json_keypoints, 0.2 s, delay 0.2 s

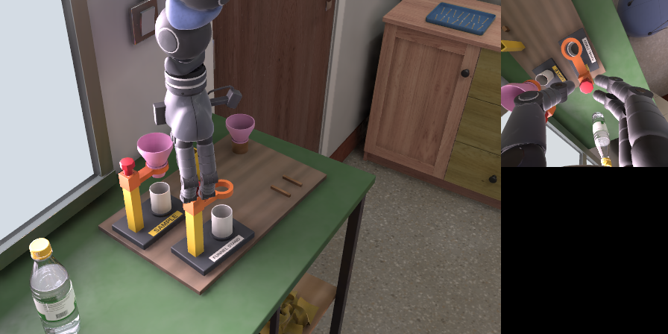R 649 -386 192, 1 0 -100, -34 94 0, 33, tips 0 -29 177, 15 27 178, -15 27 178. Base. Camera 552 358 804, 0 -79 -62, -100 -1 2
{"arm": {"points": [647.9, -385.8, 312.4, 657.5, -410.7, 192.4, 639.6, -360.7, 192.4], "thumb": [0.0, -28.6, 176.8], "index": [15.2, 26.8, 178.0], "middle": [-15.2, 27.3, 178.1]}, "base": [0.0, 0.0, 0.000]}

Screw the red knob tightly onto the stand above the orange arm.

{"arm": {"points": [649.1, -385.1, 312.2, 674.4, -396.0, 192.3, 625.5, -373.3, 192.1], "thumb": [0.0, -28.7, 176.8], "index": [15.2, 27.8, 177.9], "middle": [-15.2, 27.2, 178.0]}, "base": [0.1, 0.1, 0.000]}
